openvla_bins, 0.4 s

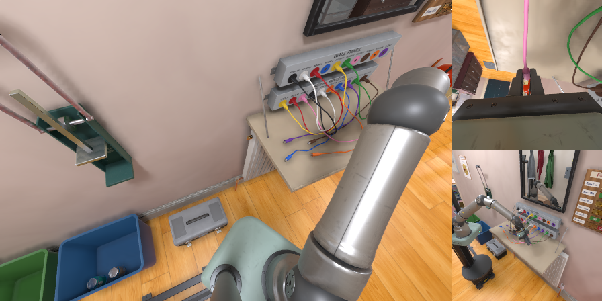R 708 -155 686, 56 16 81, -61 -58 54, 12. Camera 1476, 0 -52 -85

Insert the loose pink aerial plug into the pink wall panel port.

104 104 118 117 114 74 1
